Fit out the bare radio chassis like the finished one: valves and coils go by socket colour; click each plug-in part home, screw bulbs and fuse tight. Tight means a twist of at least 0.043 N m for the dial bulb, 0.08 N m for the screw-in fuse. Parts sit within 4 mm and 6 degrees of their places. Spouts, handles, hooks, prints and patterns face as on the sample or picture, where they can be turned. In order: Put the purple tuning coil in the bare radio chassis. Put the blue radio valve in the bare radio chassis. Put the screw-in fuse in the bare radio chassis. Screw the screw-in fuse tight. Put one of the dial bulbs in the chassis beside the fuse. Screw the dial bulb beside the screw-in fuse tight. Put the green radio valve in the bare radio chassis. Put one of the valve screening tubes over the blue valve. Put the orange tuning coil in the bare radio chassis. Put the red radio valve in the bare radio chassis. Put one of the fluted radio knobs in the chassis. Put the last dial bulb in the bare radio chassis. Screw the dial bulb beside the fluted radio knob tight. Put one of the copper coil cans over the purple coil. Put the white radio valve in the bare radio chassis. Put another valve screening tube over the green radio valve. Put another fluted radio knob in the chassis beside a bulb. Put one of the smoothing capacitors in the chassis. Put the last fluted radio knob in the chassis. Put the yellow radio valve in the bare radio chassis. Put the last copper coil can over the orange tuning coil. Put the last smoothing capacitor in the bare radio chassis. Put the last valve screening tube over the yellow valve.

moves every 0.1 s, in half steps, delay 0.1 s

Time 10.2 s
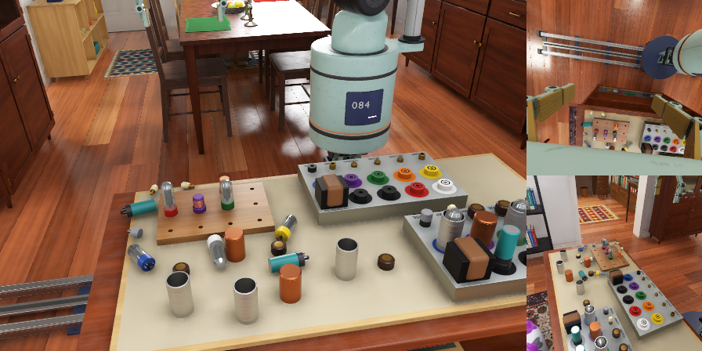C531 R448568555500600500599500515176e529408597

hold
R502506489500498500500
R504512470500494500460
R507526446500488500460
R508542423500482500460
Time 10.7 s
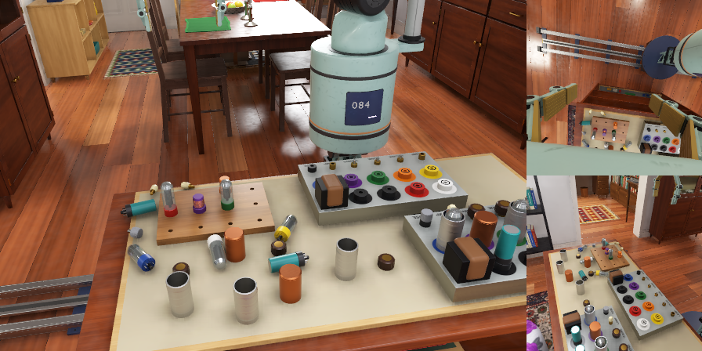C531 R449570550500600500598500519160e528408596

R511552411500478500460
R511556407498478499460
R511554407497478501460
R510554406496478500460
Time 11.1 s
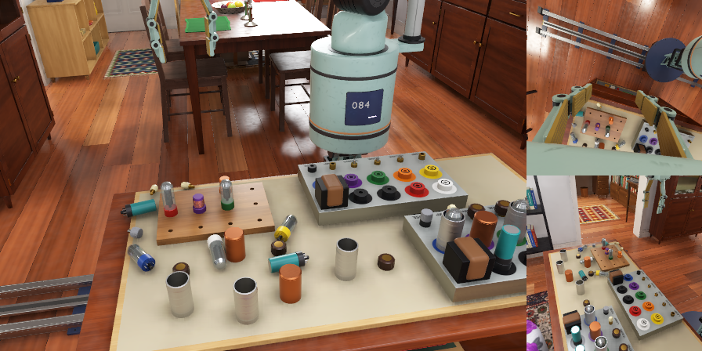C531 R451581531500600502594499534103e520414582

R514556406496478500460
R510556408495478501460
R511554407495478501473
R511554404496476500500
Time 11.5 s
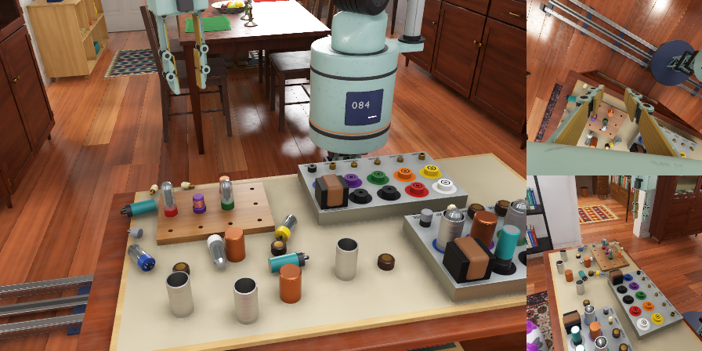C531 R454593510500600502587499549045e514422566

R511556404496478500500
R510556406496478500500
R511556407495478501500
R511556407495478501500
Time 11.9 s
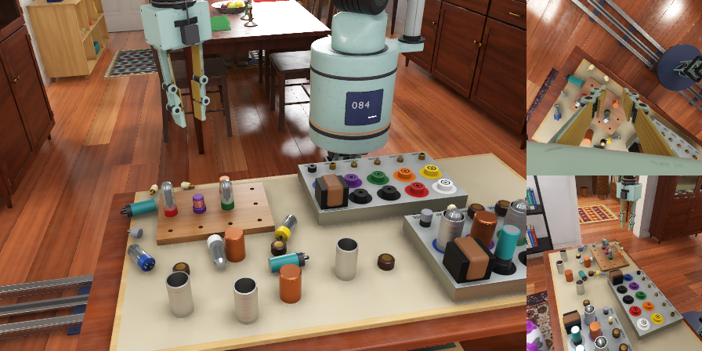C531 R457606489501600502577498564040e509432549

R511554407495478501500
R510554406495478501500
R509550415496480500500
R507544425496482500500
